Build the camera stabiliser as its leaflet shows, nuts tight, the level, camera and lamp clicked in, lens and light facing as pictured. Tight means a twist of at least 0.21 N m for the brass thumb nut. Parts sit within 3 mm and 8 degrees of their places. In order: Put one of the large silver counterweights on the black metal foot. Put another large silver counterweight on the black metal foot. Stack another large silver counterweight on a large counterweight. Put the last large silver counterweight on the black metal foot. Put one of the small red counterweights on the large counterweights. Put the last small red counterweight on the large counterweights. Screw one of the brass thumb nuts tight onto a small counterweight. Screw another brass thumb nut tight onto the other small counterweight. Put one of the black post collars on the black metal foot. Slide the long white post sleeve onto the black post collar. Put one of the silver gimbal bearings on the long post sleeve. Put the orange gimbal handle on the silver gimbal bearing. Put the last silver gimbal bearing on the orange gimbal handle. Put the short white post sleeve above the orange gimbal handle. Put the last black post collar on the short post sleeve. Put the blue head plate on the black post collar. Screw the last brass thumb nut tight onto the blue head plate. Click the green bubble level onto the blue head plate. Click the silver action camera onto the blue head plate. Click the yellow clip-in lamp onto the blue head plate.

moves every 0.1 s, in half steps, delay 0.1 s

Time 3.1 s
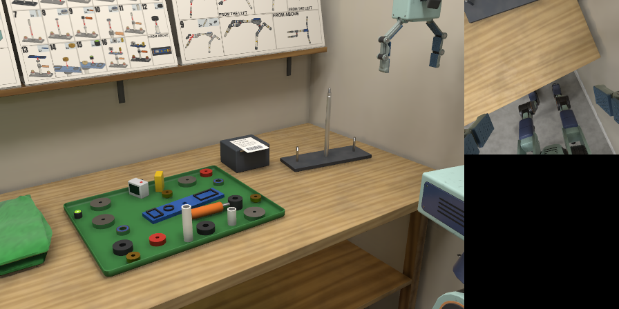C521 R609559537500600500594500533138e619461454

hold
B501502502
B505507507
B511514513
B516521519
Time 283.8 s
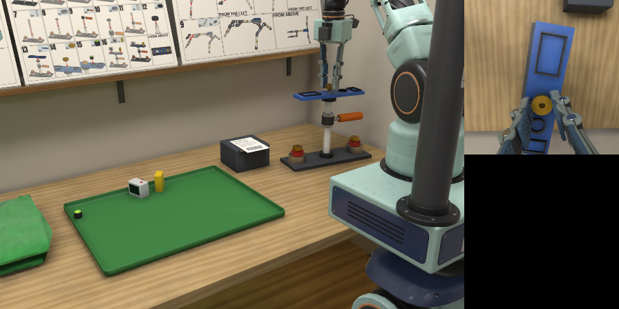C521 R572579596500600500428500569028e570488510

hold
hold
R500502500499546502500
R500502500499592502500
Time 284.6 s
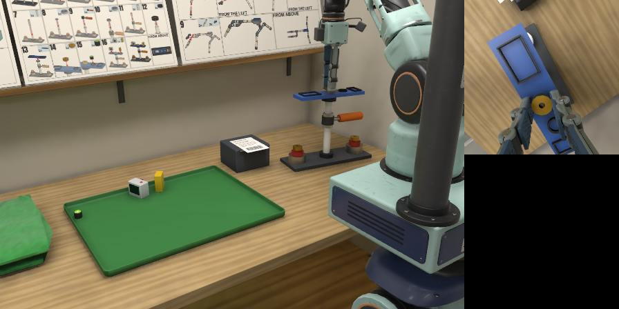C521 R572580596500600500506500600027e565490510

R500500500500610500500
R500500500500610500500
R502500501498610499500
R500500500498610499500
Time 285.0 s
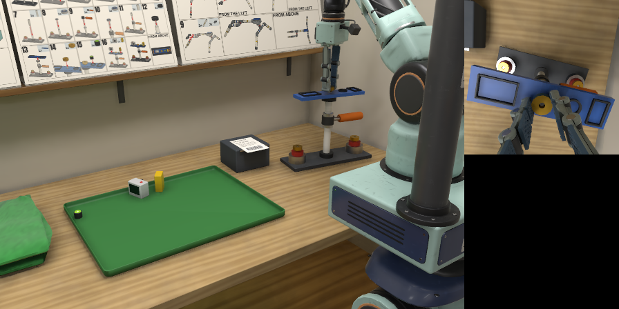C521 R572580596500600500578500563027e560493510

R500500500500612500500e472516502
R501500498500610500500
R501500498500610500500
R501500498499612502500
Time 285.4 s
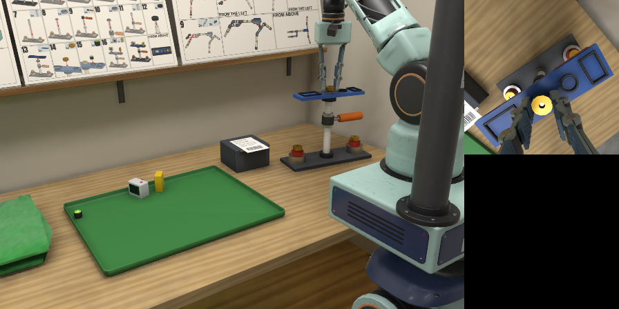C521 R573580596500600500599500484027e554496511

R501500498499610502500e476518503
R501500498499610502500
R500500500500610500500
R500500500500610500500
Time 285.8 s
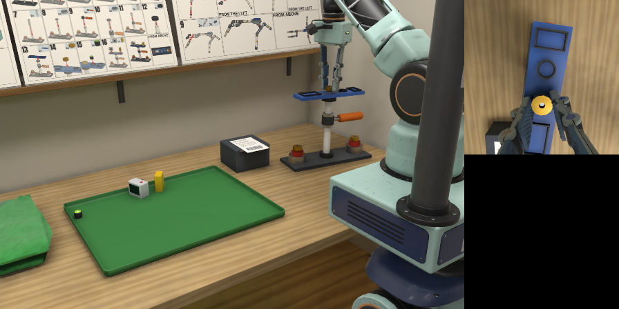C521 R573580596500600500555500416027e550499512

R500500500500612500500
R498500499500604500500e479518502
R498498499500570500500
R500500500500530500523
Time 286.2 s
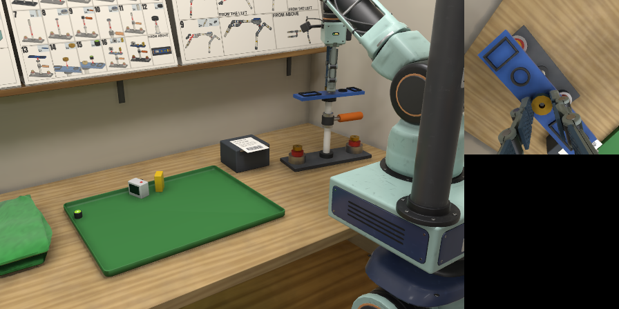C521 R573580596500600500480500402027e546503512

hold
hold
R500500500
hold
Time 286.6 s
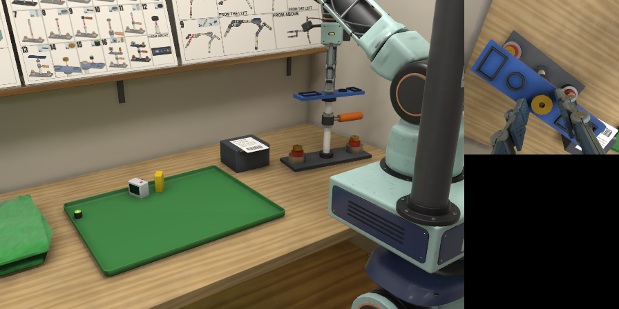C521 R573580596500600500473500404050e546503512

hold
hold
hold
R500500500500484500500
R500500500500462500500
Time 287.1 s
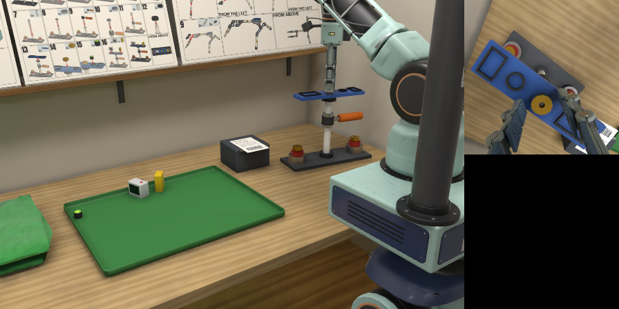C521 R573580596500600500477500403050e546502512

R502500501500432500500
R500500500500404500500e515488498
R499500502500392500500
R499500502500388500500
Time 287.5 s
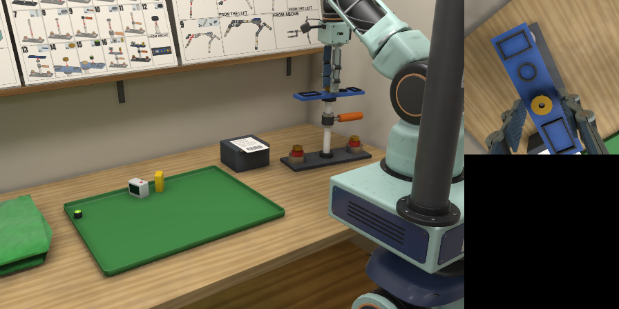C521 R573580596500600500541500409050e550500512

R500498500500388500500
R500498500500388500500e518484497
R498500499500390500500
R498502499500390500500
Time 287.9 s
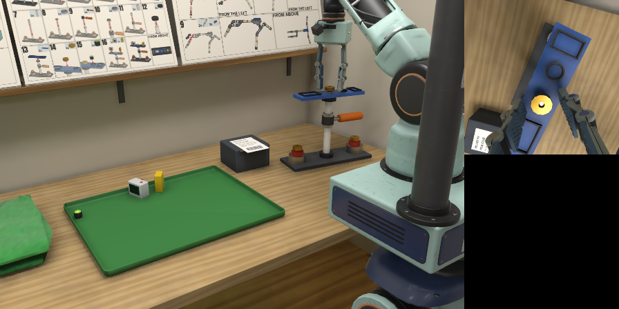C521 R572580596500600500595500469050e554496511

R500500500500390500500
R500500500500390500500e520488497
R500500500500388500500
R500500500500390500500
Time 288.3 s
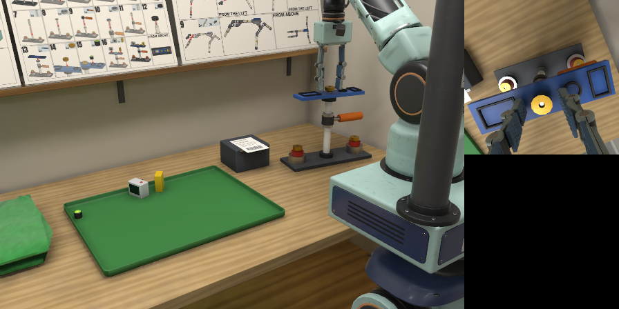C521 R573580596500600500586500550050e559493511

R500498500500390500500
R500500500500390500500
R498500499502388501500e520490497
R498500499502388501500
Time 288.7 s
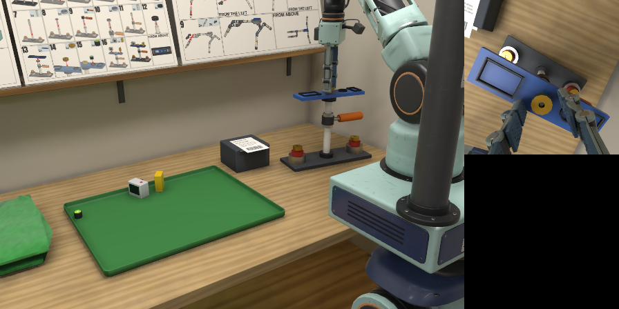C521 R572580596500600500520500598050e564491510

R499500498500390500500
R500500500500396500500
R502500501500438500500
R500500500500478500500
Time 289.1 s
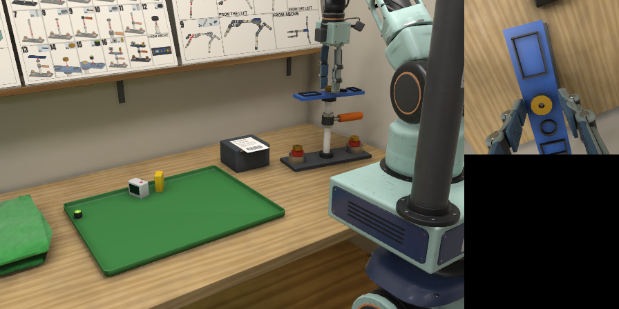C521 R573580596500600500453500588050e569489510

hold
R500500500500500500460
R500500500500500500460
R500500500500500500460
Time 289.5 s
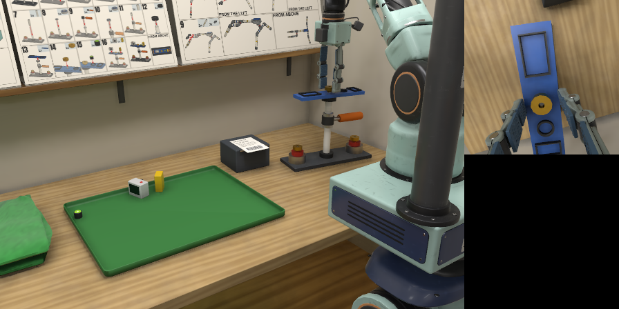C521 R572580596500600500452500587045e569489511

R500500500500500500460
R500500500500500500467
R500500500
R500500500500508500500
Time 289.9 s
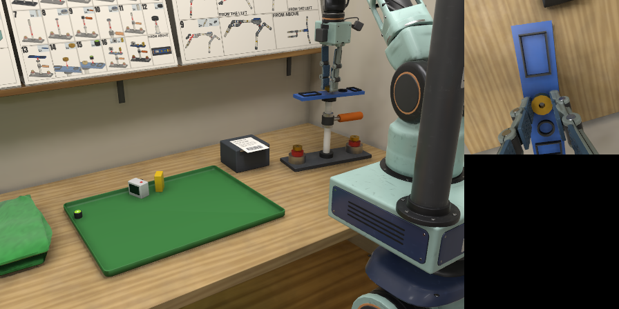C521 R572580596500600500452500587027e569489510

R500500500500548500500
R500500500500588500500e475506499
R499500502500606500500
R500500500500610500500
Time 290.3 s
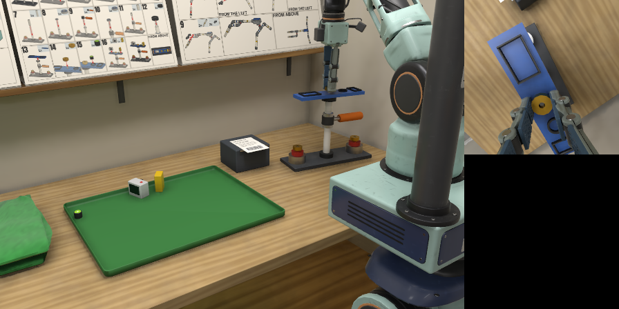C521 R572580596500600500504500600027e565490510

R502500501500612500500
R502500501500612500500
R502500501500610500500e472512502
R502500501500612500500
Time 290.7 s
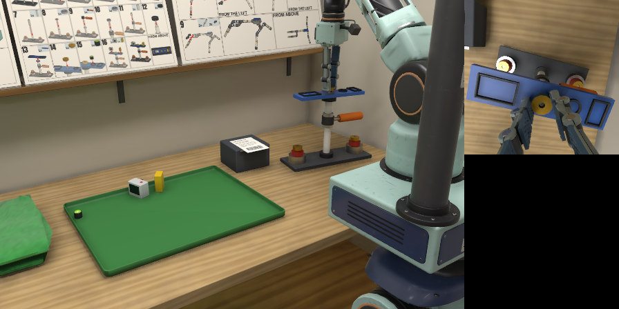C521 R572580596500600500577500564027e560492511

R502500501500612500500
R502500501500610500500
R502498501500612500500
R500498500499612502500e476518503
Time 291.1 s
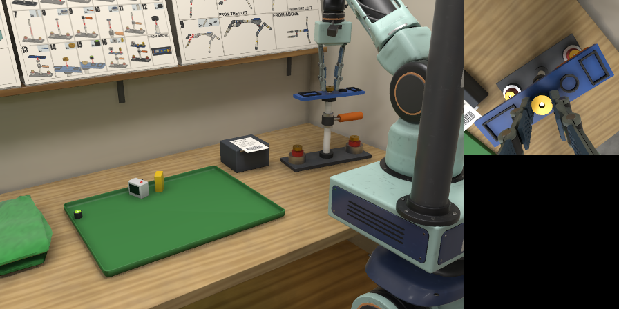C521 R573580596500600500599500485027e555495511

R500498500500612500500
R500498500500610500500
R500498500500610500500
R500498500500612500500e477518502
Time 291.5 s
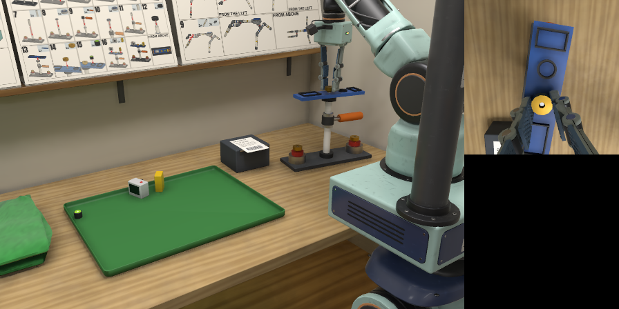C521 R573580596500600500554500416027e551499511

R500498500500610500500
R500498500500608500500
R500498500500610500500e481520501
R500498500500612500500
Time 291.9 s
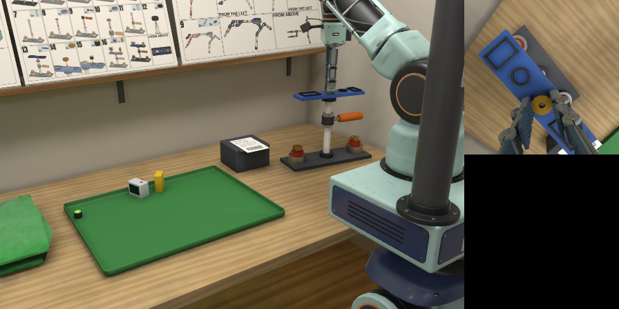C521 R573580596500600500475500403027e546503512

R500498500500612500500
R500498500500602500500
R499498502500568500500e489514501
R499498502500532500523
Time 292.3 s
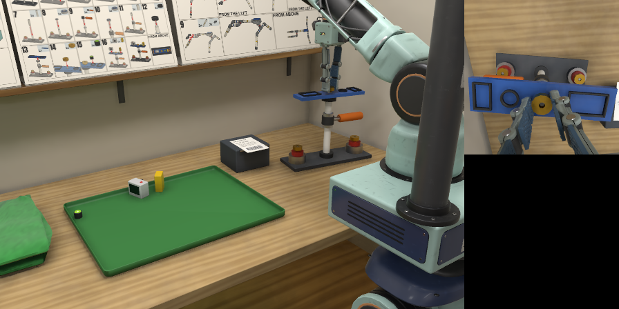C521 R573580595500600500418500443027e543506513

hold
hold
hold
hold
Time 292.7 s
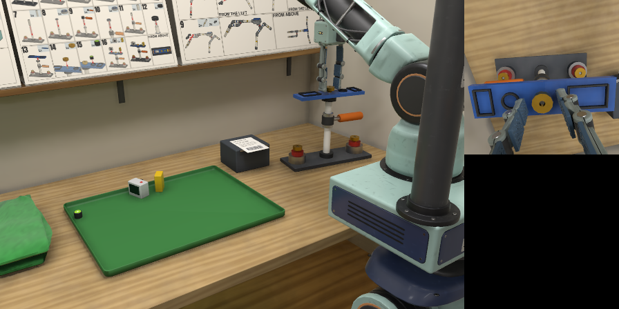C521 R573580596500600500416500446050e543507513

hold
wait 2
R501500498500484500500
R501500498500462500500
R500500500500432500500
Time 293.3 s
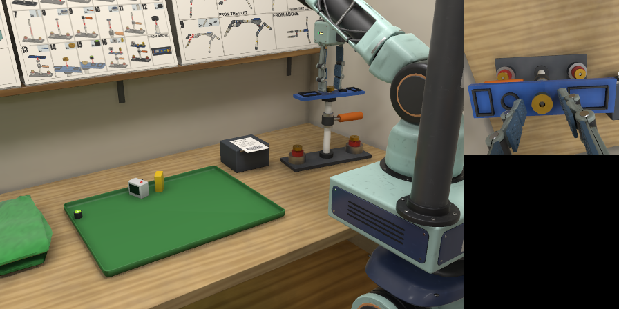C521 R573580595500600500421500439050e544506513

R502500501500406500500e511486497
R499500502500394500500
R500500500500390500500
R502498501500390500500
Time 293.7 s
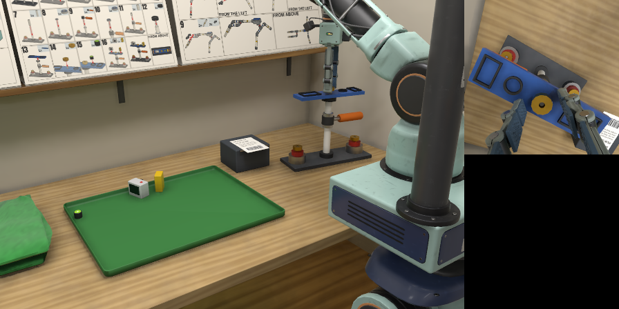C521 R573580596500600500480500402050e547502512

R500498500500390500500e516484496
R499500502502392501500
R500500500500392500500
R500500500500390500500
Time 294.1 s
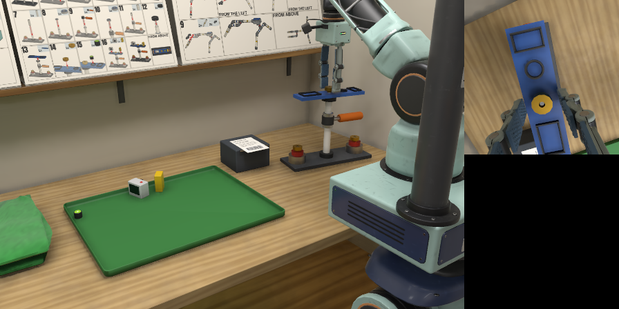C521 R573580596500600500558500419050e551498511

R499500502500390500500e519488499
R498500499500390500500
R500500500500390500500
R500500500500390500500
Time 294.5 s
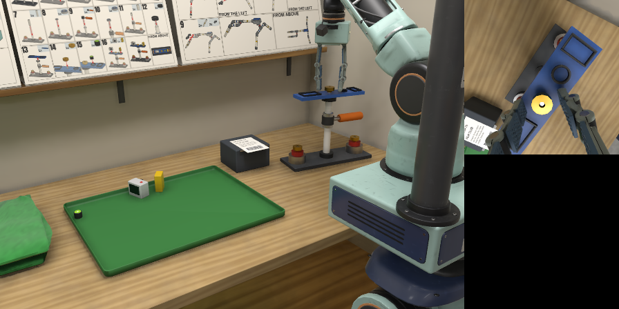C521 R572580596500600500599500488050e556495511

R500500500500390500500
R498500499500390500500e518488497
R500500500502390501500
R500500500500390500500
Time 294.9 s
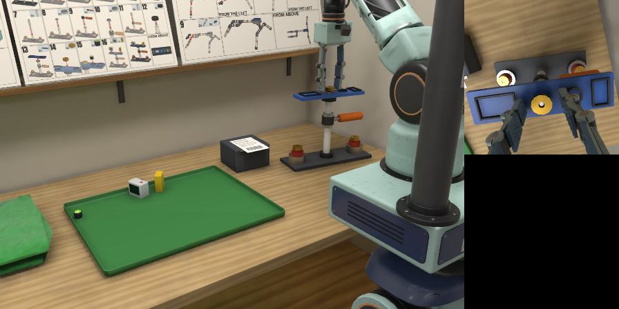C521 R572580596500600500576500565050e561492511

R500500500500390500500
R498500499500392500500
R499498498502392501500e518492497
R501500498502390501500
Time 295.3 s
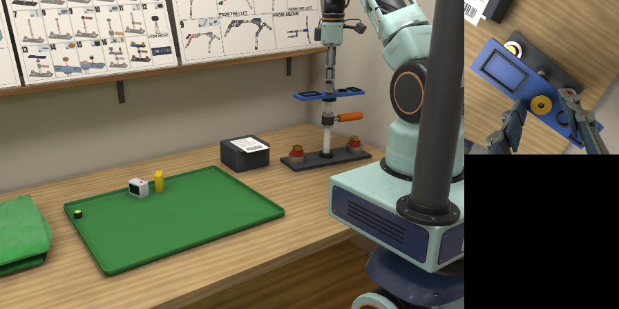C521 R572580596500600500504500600050e566490511

R501500498501398498500
R500498500500436500500
hold
hold
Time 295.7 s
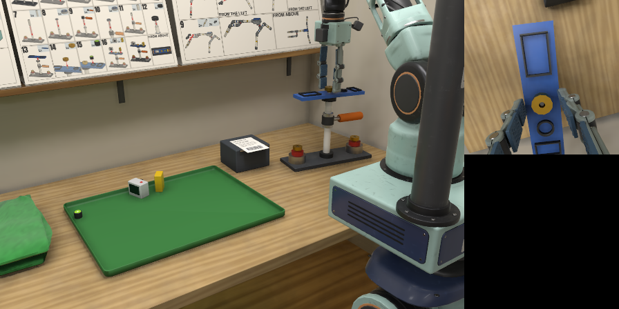C521 R572580596500600500446500584050e569489510

R500502500500502500460
R500502500500500500460
R500500500500500500460
R500500500500500500461
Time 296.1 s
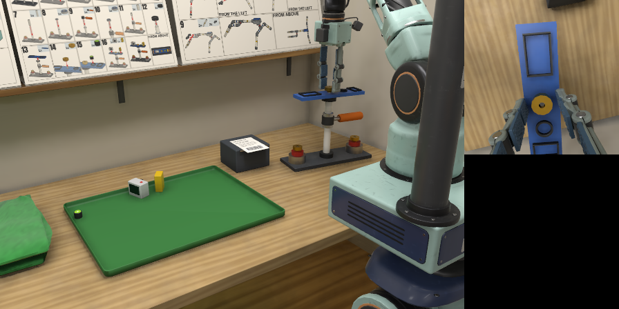C521 R572580596500600500446500584033e569489510

hold
hold
R500500500500508500500
R499500502500546500500
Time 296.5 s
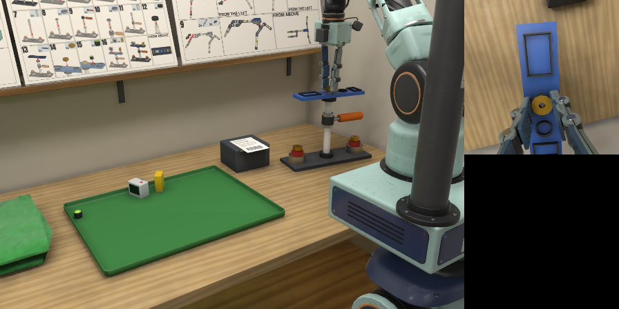C521 R572580596500600500447500585027e569489510

R499500502500588500500
R501500502500608500500
R501500502500610500500e471508500
R502500501500610500500
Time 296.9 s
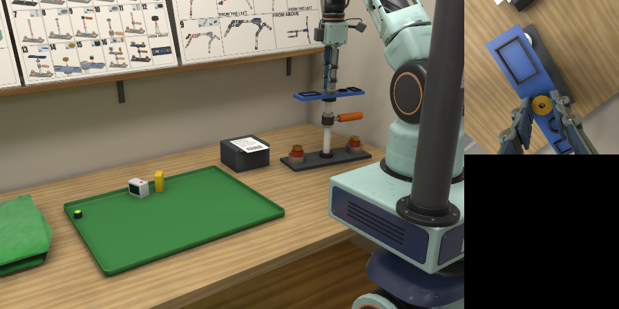C521 R572580596500600500509500600027e564491510

R502498501500612500500
R502498501498612499500
R502498501498612499500
R502498501500612500500e472516502
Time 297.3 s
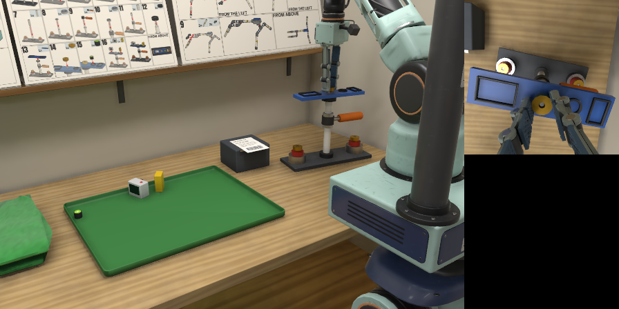C521 R572580596500600500580500560027e559493511

R502498499500612500500
R502498499500610500500
R502498499500610500500
R501498498499610502500
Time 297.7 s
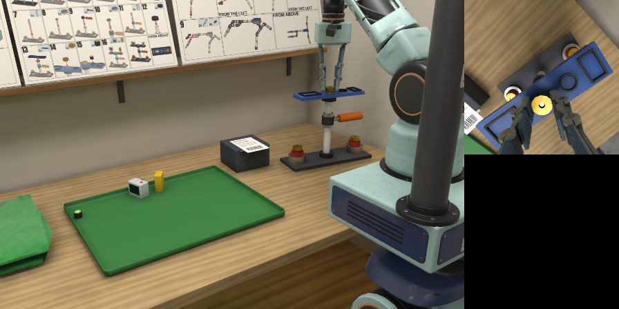C521 R573580596500600500598500481027e554496511

R501498498500612500500e474518503
R501498498500610500500
R501498498500612500500
R501498498500610500500
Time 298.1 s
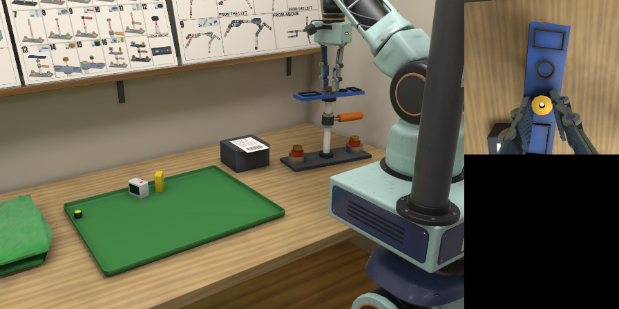C521 R573580596500600500551500414027e550500512

R498498499500604500500e479520502
R498498499500568500500
R498498499500528500523
R500498500500508500500
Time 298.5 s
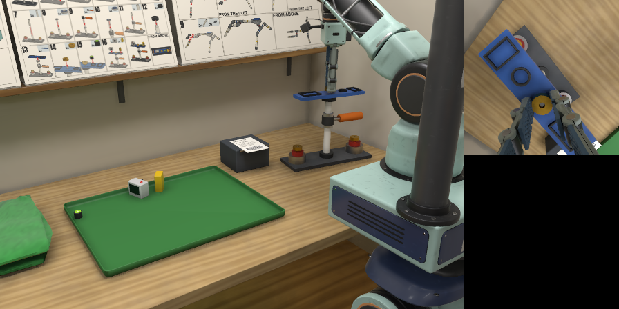C521 R573580596500600500492500400027e547502512

R500498500
hold
hold
hold
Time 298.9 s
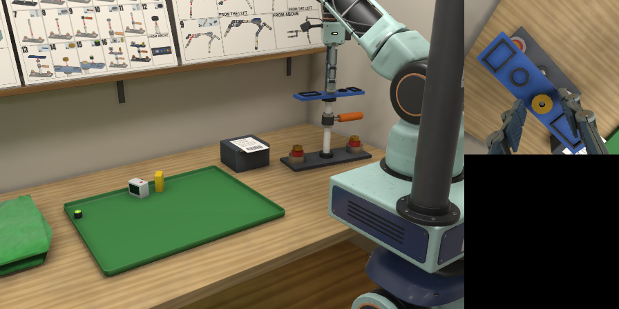C521 R573580596500600500490500401050e547502512

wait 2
R500500500500484500500
R500500500500462500500
R500500500500432500500
R500500500500404500500
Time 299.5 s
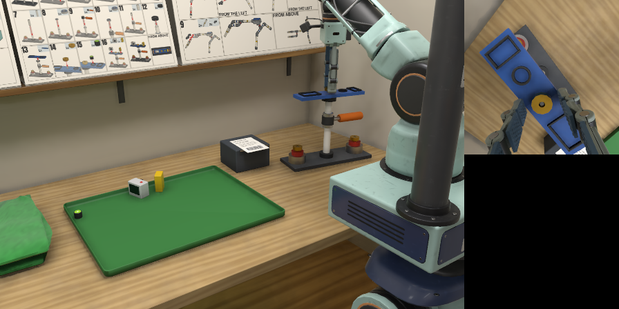C521 R573580596500600500510500400050e548501512

R499500502500392500500e518484497
R499500502500388500500
R499500502500388500500
R500498500500388500500e520486497
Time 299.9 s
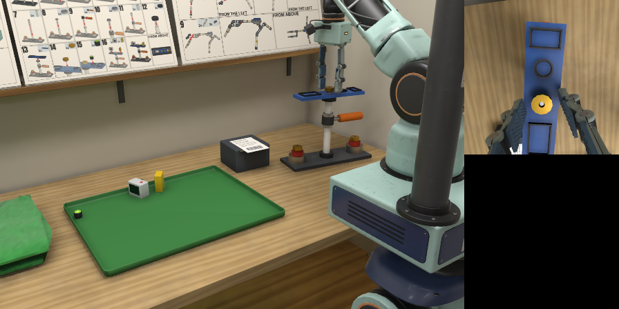C521 R573580596500600500579500439050e553497511

R500500500500390500500
R500500500500390500500
R500500500500390500500
R498498499500388500500
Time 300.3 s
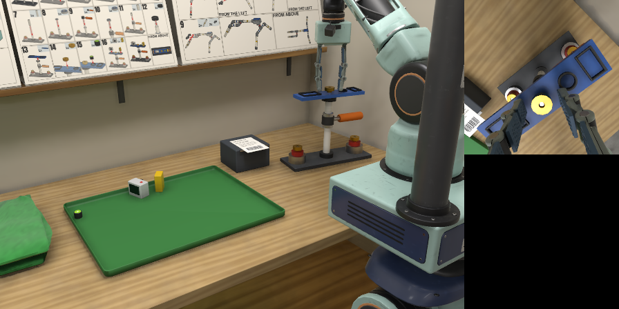C521 R573580596500600500598500518050e558494511

R498500499500390500500e517490499
R498500499500390500500
R501502498500390500500
R500500500500390500500
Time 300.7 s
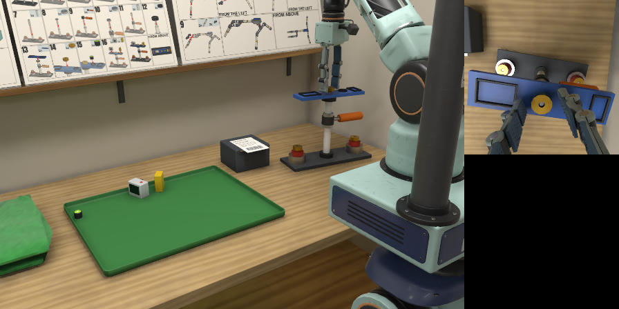C521 R572580596500600500552500585050e563491511

R500498500500390500500
R498500499500390500500e520492497
R501500498500388500500
R501500498500396500500
